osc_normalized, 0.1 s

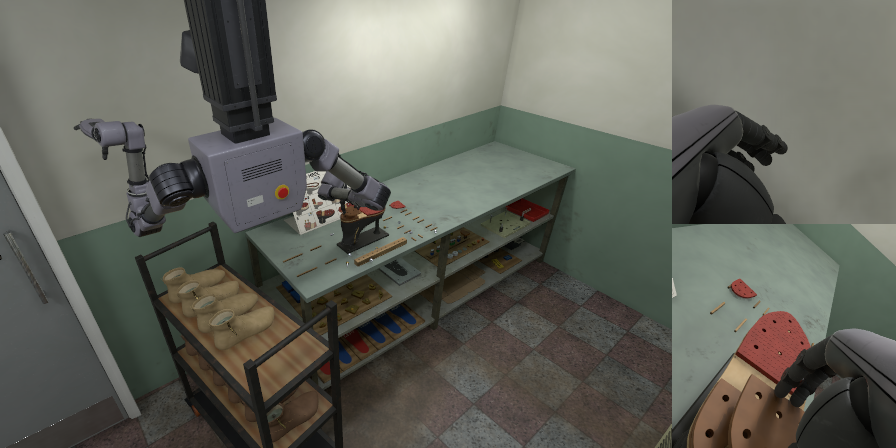R 288 -576 237, -1 -1 -100, -1 -100 1, 57, tips 14 12 125, 24 82 125, 5 84 125, -12 43 56, -28 40 51. L 513 339 733, 63 20 -75, -77 -1 -64, 96, tips 15 12 123, 26 -105 124, 5 -106 125, -16 -106 122, -40 -102 103. Base. Camera -1082 417 1232, 70 -47 -54, -57 -82 -3

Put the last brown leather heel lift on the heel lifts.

[0.030, 0.004, -0.013, 0.000, 0.000, 0.000, 0.12, 0.000, 0.000, 0.000, 0.000, 0.000, 0.000, 0.000, 0.000, 0.000, 0.000, 0.000, 0.000, 0.000, 0.000, 0.000, 0.000, 0.000, 0.000, 0.000, 0.000, 0.000, -1.00, 0.000, 0.000, 0.000, 0.000, 0.000, 0.000, 0.000, 0.000, 0.000, 0.000, 0.000, 0.000, 0.000, 0.000, 0.000, 0.000, 0.000, 0.000]
